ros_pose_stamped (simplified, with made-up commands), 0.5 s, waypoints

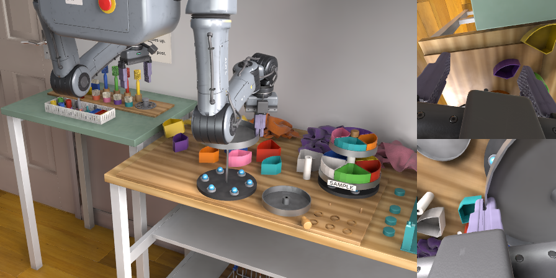R 359 -250 200, 0 1 -100, -50 87 1, 3. L 439 266 257, 0 0 -100, 95 -32 0, 94. Base. Camera -1008 -799 830, 81 43 -41, 47 -88 1
right_pose: {position: {x: 0.3588, y: -0.2498, z: 0.2003}, orientation: {x: -0.259, y: 0.966, z: 0.006, w: 0.003}}
right_gripper: {position: 0.0028}
left_pose: {position: {x: 0.4390, y: 0.2658, z: 0.2575}, orientation: {x: -0.812, y: -0.584, z: 0.002, w: 0.001}}
left_gripper: {position: 0.0940}
base: {forward: 0.0000, left: 0.0000, turn_left: 0.000}

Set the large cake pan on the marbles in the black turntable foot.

right_pose: {position: {x: 0.3592, y: -0.2504, z: 0.1887}, orientation: {x: -0.263, y: 0.965, z: 0.008, w: -0.001}}
right_gripper: {position: 0.0000}
base: {forward: -0.0001, left: 0.0001, turn_left: 0.000}
